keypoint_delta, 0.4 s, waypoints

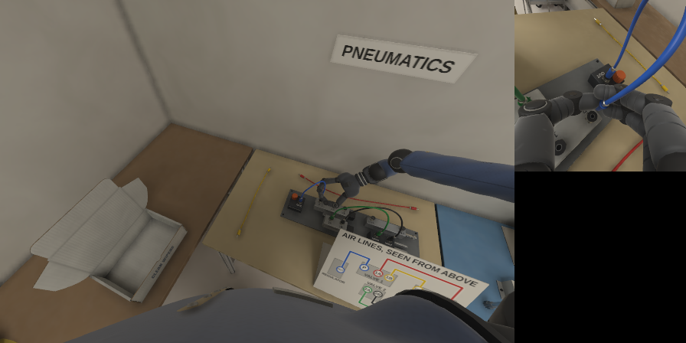R 288 815 467, -77 63 -8, -34 -29 89, 0, tips 0 -12 158, 15 0 157, -15 14 161. Base. Camera 924, 0 80 60, 100 1 0

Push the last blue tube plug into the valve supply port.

R489492491516519512514517510t500516490i500493495m500482491
